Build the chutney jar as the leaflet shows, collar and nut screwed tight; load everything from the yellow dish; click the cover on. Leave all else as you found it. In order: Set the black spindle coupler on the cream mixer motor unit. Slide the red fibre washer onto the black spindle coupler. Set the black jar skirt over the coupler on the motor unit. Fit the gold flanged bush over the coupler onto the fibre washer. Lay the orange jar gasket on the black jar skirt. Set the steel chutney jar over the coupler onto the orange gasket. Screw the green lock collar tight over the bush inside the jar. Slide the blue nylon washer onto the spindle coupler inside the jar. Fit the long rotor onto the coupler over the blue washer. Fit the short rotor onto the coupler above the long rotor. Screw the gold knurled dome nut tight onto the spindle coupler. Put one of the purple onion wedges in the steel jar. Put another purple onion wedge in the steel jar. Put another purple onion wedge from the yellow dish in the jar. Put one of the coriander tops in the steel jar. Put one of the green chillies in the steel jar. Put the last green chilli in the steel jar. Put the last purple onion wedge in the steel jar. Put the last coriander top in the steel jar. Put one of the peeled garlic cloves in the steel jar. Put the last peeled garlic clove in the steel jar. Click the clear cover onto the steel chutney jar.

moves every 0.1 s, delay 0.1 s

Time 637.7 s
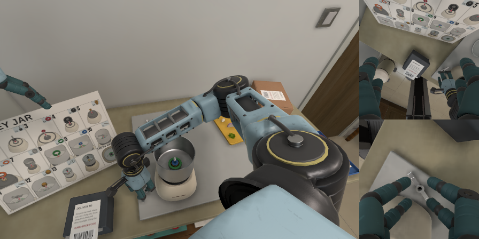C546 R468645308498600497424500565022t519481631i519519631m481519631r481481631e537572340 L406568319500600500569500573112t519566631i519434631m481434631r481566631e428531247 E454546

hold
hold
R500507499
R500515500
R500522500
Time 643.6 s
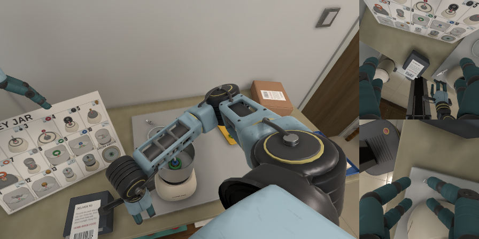C546 R472639294497600507465492593022t519481631i519519631m481519631r481481631e533578338 L406568319500600500569500573112t519566631i519434631m481434631r481566631e428531247 E454546

R501472505506565509500
R501472505506564510500
R501472505506564511500e492500499
R501473505505564513500e490487504
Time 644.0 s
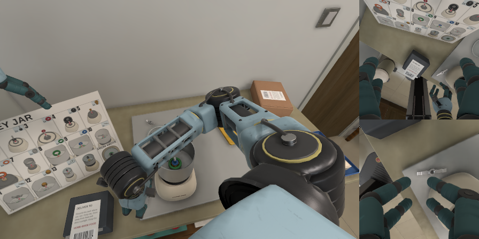C546 R473630296496599516534486593022t519481631i519519631m481519631r481481631e532579337 L406568319500600500569500573112t519566631i519434631m481434631r481566631e428531247 E454546

R501473505505564514500e486473508
R501478505505562515500e485467509
R500502504504552514500e491482505
R500529503503541511500e496502499
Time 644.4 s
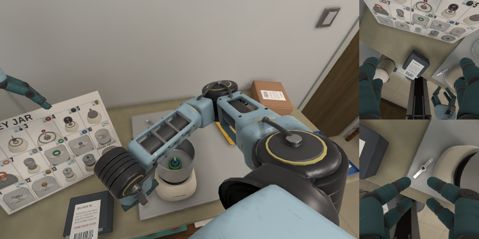C546 R473623299494597525586492550022t519481631i519519631m481519631r481481631e528571340 L406568319500600500569500573112t519566631i519434631m481434631r481566631e428531247 E454546

R501549502502527508500
R501554501502516505500
R502547500501508503500
R501535499
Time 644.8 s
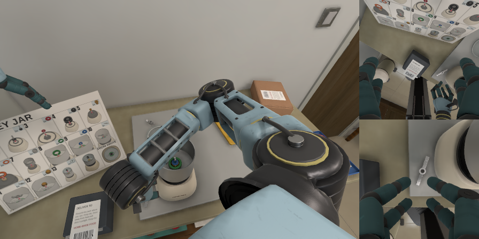C546 R473636300494596529598499522022t519481631i519519631m481519631r481481631e529577338 L406568319500600500569500573112t519566631i519434631m481434631r481566631e428531247 E454546

R501521498
hold
hold
hold
